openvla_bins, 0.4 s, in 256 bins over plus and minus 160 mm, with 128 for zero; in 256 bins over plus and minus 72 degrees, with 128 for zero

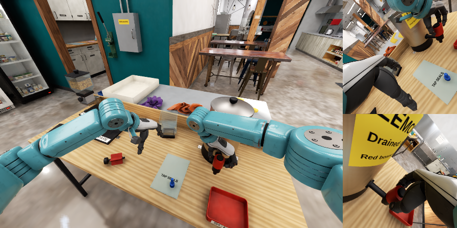R 196 193 541, 0 82 58, 92 23 -32, 46, tips 15 16 124, 24 77 126, 6 77 125. L -85 115 538, 0 82 58, -60 46 -65, 96, tips 15 12 123, 24 -105 124, 6 -106 125. Base. Camera 1410, 0 -82 -58

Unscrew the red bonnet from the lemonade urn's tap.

128 128 128 128 127 128 95 128 130 128 128 122 128 128 124 128 128 128 128 128 128 128 255 128 128 128 128 128 128 128 128 128 128 128 128
